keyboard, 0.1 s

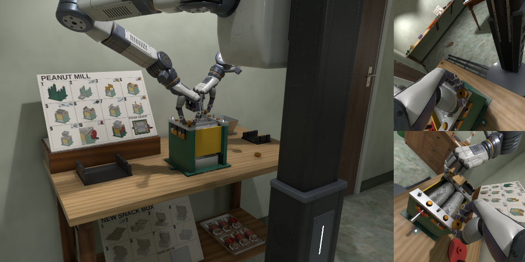R 38 280 1290, -3 100 3, -77 0 -64, 20, tips 14 29 124, 24 64 125, 7 63 125, -10 43 56, -22 41 51. L -23 280 1102, 1 100 0, -100 1 -7, 20, tips 16 -29 124, 25 -63 125, 6 -64 126, -10 -43 56, -22 -41 51. Base. Camera 1261, 0 28 96, 100 -1 0

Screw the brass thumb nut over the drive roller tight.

R> e7 x15 L> e7 x15
